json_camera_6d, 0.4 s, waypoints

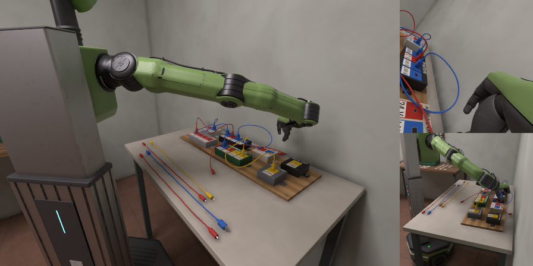R 374 11 855, 13 73 67, -8 -67 74, 19, tips 14 23 124, 16 71 126, 6 43 74, -10 40 66. Base. Camera 1258, -2 -93 -36
{"arm": {"position": [0.374, 0.011, 0.855], "rotation": [-0.988, 0.149, 0.027, -0.080, -0.665, 0.742], "gripper": 0.019, "thumb": [0.014, 0.023, 0.124], "index": [0.016, 0.071, 0.126], "middle": [0.006, 0.043, 0.074], "ring": [-0.010, 0.040, 0.066]}, "base": [0.000, 0.000, 0.000]}

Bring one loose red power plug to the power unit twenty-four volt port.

{"arm": {"position": [0.390, 0.064, 0.884], "rotation": [-0.932, -0.105, 0.348, 0.347, -0.544, 0.764], "gripper": 0.018, "thumb": [0.015, 0.023, 0.124], "index": [0.016, 0.071, 0.126], "middle": [0.006, 0.044, 0.074], "ring": [-0.010, 0.040, 0.066]}, "base": [0.000, 0.000, 0.000]}
